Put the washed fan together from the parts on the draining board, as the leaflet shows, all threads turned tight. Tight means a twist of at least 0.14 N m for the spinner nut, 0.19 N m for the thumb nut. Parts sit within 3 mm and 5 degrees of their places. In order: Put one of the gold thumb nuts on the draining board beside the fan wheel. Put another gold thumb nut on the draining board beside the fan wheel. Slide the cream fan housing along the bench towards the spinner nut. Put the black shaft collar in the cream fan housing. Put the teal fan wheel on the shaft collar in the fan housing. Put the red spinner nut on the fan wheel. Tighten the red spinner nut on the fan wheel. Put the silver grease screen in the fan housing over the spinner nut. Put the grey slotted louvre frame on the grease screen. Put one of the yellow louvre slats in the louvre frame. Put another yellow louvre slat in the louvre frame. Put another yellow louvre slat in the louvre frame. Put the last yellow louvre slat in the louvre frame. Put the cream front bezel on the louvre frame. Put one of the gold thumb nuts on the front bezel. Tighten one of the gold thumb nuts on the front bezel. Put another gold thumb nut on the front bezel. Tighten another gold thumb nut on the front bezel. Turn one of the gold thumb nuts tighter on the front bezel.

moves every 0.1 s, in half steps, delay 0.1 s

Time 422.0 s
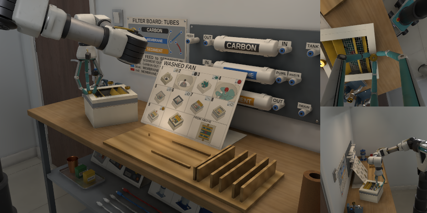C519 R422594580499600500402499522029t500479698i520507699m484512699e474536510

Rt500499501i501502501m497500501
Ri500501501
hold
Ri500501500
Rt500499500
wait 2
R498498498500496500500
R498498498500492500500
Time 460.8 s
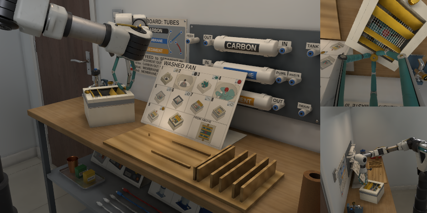C519 R461595597500600500464500593022t500483698i519504699m486508698e476532509

Rt500496500i505504500m495503500
Rt500493501i503506500m493505500
Rt500491502i501506501m493504501
Rt500496502
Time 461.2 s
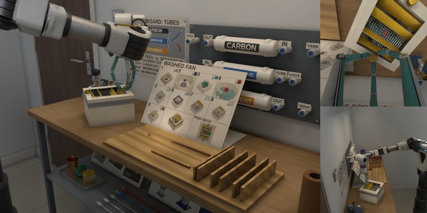C519 R460595597500600500465500594033t500478698i524508699m481511699e476532509

Ri499502501m499500501
Ri499501500
hold
Ri499501499
hold
Rt500499500
hold
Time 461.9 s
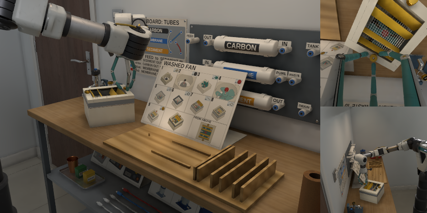C519 R460595597500600500465500594038t500475700i522513699m478513700e476532509

Re506486499
Re512466499
Rt500499500e516452500
Re518442498
Rt500499500e516440500
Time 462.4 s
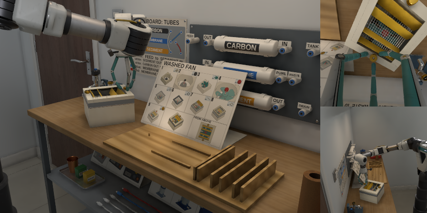C519 R460595597500600500465500594038t500474699i522513699m478513700e477528509

Re514438501
Re510442503
Re508442505
Rt500499501e505440507
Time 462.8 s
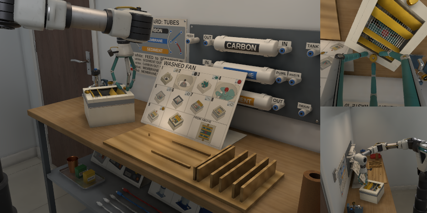C519 R460595597501600500465500594039t500474699i522513699m478513700e480517510

Re503438508
Re501440506
R498494498t500493500i506503500m495503500e499450508
R498486498t500486500i509505500m491505500
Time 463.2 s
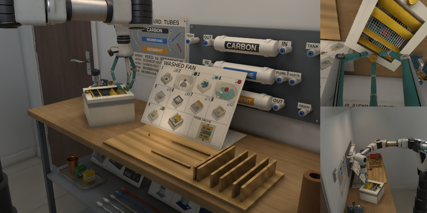C519 R460595597500600500465500594039t500474700i522513699m478513700e480507511

R496468498t500488500
R492450495t500496500
R485434489t500502500
R476424480e506456484
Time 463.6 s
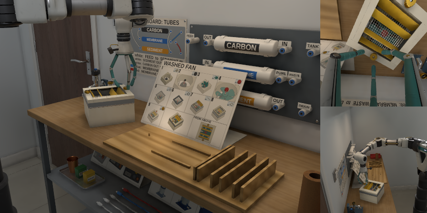C519 R460591596500600500465500594061t500461700i531518699m469518700e480501511

R469424471e508460479
R465430468e504446482
R463440468e495416485
R463442468e481376492
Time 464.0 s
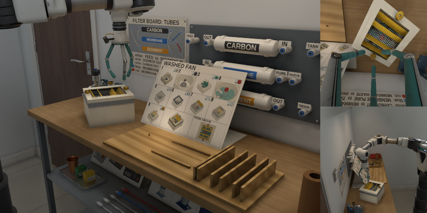C519 R456579593500600501465500594059t500463700i531518699m469518700e482494508

R461436464e469354489
R463436462e466364483
R469446467e471400483
R480464478e481440486
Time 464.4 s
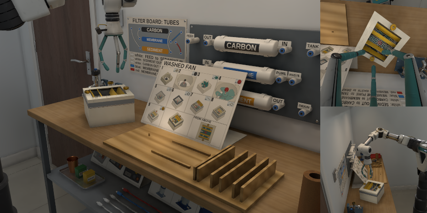C519 R450569587501600501465500594059t500463700i531518699m469518700e477472506

R489480489
hold
hold
R496498498
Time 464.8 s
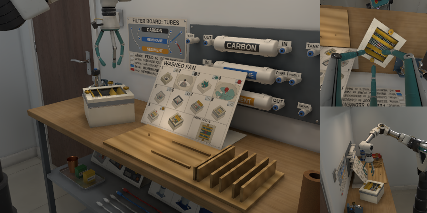C519 R448565585500600500465500594059t500463700i531518699m469518700e475464504

hold
hold
hold
hold
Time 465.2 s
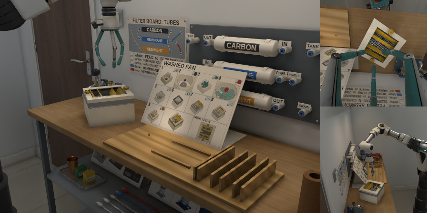C519 R448565584500600500465500594059t500463700i531518699m469518700e475464504

hold
hold
hold
